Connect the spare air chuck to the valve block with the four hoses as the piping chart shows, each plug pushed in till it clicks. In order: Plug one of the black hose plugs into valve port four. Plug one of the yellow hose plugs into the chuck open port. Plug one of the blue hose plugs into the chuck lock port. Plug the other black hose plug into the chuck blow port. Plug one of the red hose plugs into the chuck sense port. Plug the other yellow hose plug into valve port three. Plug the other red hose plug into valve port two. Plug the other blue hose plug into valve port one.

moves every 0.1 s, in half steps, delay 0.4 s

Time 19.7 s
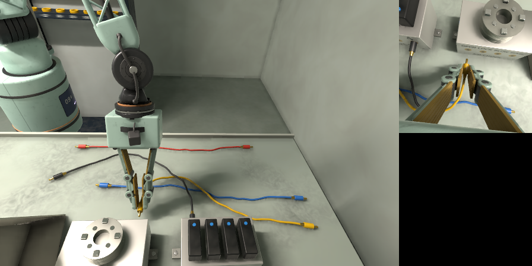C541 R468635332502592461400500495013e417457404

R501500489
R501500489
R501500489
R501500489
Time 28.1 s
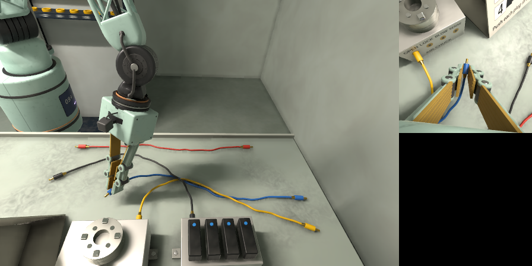C541 R450634342479592466414499550013e418456407

R521504463500458497500
R517506462500474497500
R513508465
R506504476499498498500
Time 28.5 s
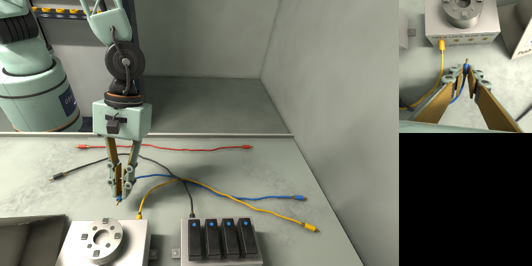C541 R456634337496592460400499507013e414453406

R504500489
hold
hold
hold
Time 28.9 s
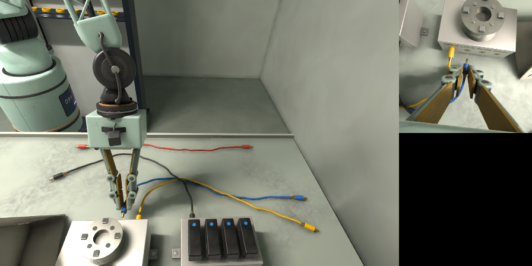C541 R458636330501592461400499495013e413455401

R500500497
R502500493
R502500490
R502500487
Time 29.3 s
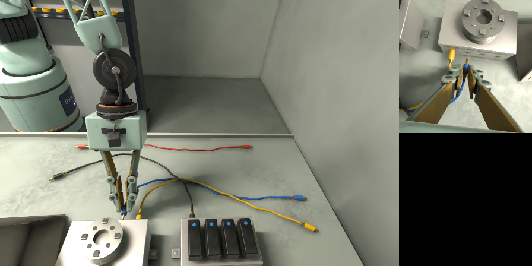C541 R459635330502592460400500495013e413455401

R501500489
R501500489
R501498489
R501500489
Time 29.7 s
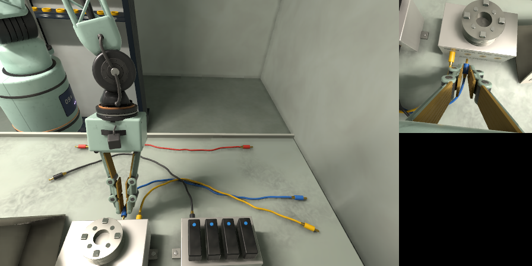C541 R459635328501592460400500495013e413456400

R501500489
R501500489
R500500487
R501500486
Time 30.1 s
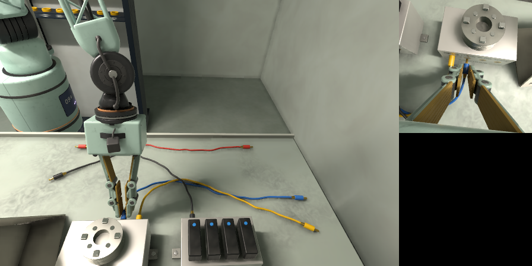C541 R459635325501592460400500495013e412456399

R501500486
R503500485
R503500482
R502500480
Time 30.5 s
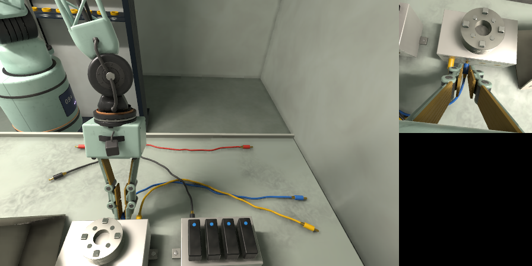C541 R459635324502592461400500495013e412457398

hold
R503498485
hold
hold
